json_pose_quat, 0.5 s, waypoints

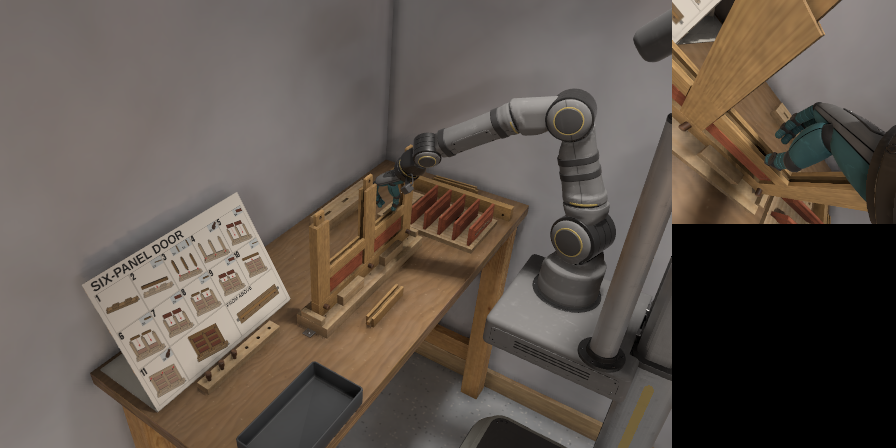R 522 43 187, -1 -12 -99, 100 1 -1, 25, tips 13 20 105, 18 57 106, 5 57 105. Base. Camera -109 1132 979, 49 -67 -56, -81 -59 0
{"arm": {"position": [0.522, 0.043, 0.187], "rotation": [0.040, 0.702, 0.710, -0.048], "gripper": 0.025, "thumb": [0.013, 0.020, 0.105], "index": [0.018, 0.057, 0.106], "middle": [0.005, 0.057, 0.105]}, "base": [0.000, 0.000, 0.000]}

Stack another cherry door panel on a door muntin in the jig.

{"arm": {"position": [0.522, 0.006, 0.314], "rotation": [0.028, 0.703, 0.709, -0.037], "gripper": 0.031, "thumb": [0.013, 0.018, 0.104], "index": [0.018, 0.061, 0.106], "middle": [0.005, 0.061, 0.105]}}
